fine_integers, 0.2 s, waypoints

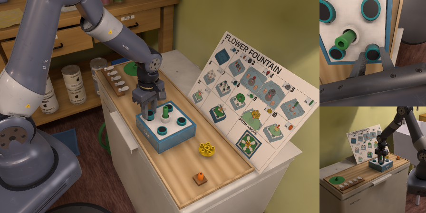R 448 -151 91, 0 0 -100, -99 17 0, 33. Base. Camera -121 -560 746, 63 40 -67, 54 -84 0
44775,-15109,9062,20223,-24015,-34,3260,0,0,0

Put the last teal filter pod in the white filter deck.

44751,-15150,8536,20239,-24024,-39,2766,6,8,-1
